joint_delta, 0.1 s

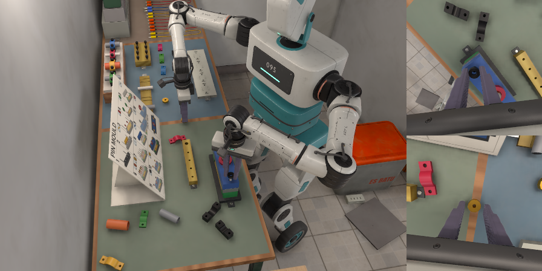R joints 95 64 -105 126 -95 80 -92, 357 -257 37, 0 0 -100, -43 -90 0, 39. L joints 90 40 -80 107 93 -100 -78, 433 161 136, 0 0 -100, 57 -82 0, 22. Torso joints 366. Base. Camera 933 717 1110, -39 -56 -73, -82 57 0

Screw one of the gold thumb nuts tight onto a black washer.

R488495483495480480492500 L485501492505484514501478 T505 B500500500
